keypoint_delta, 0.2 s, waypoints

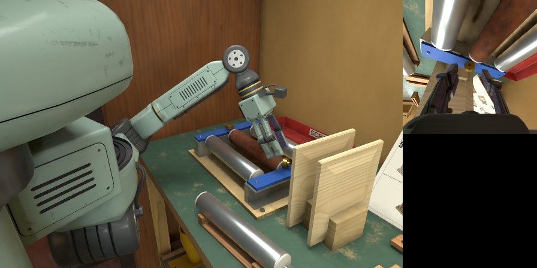R 180 353 659, 40 87 -29, 59 0 81, 50. Base. Camera 477, -2 42 91, 100 6 0

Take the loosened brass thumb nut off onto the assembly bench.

R505509497504500506495500493
